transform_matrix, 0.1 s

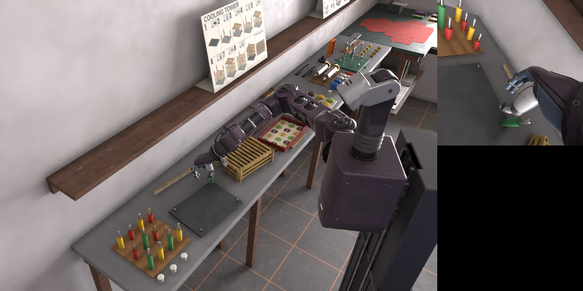R 505 -275 119, 0 0 -100, 99 -10 0, 28, tips 13 19 104, 20 60 105, 5 60 106, -9 35 54, -19 34 49. Base. Camera 308 771 1090, 10 -78 -61, -99 -14 1
matrix: 0.103 0.995 0.004 0.505 0.995 -0.103 0.003 -0.275 0.003 0.003 -1.000 0.119; gripper: 0.028; thumb: 0.013 0.019 0.104; index: 0.020 0.060 0.105; middle: 0.005 0.060 0.106; ring: -0.009 0.035 0.054; little: -0.019 0.034 0.049
base: 0.000 0.000 0.000

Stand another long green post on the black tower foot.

matrix: 0.072 0.997 0.003 0.522 0.997 -0.072 0.004 -0.217 0.004 0.003 -1.000 0.130; thumb: 0.013 0.020 0.104; index: 0.020 0.059 0.105; ring: -0.009 0.034 0.055; little: -0.018 0.034 0.049
